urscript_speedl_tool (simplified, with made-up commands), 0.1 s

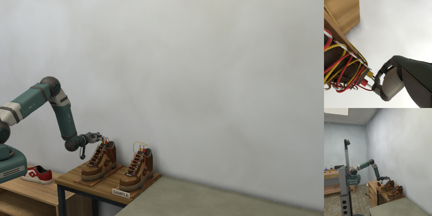R -342 666 1887, 91 7 42, -42 -5 91, 0, tips 18 39 106, 19 52 108, 7 45 63. Camera 876, 0 25 97, 100 0 0

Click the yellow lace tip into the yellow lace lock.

speedl(in_tool([0.010, 0.000, 0.001, 0.00, 0.00, 0.00]), a=5)
rq_move(255)
set_thumb([0.000, 0.000, 0.000])
set_index([0.000, 0.000, 0.000])
set_middle([0.000, 0.000, 0.000])
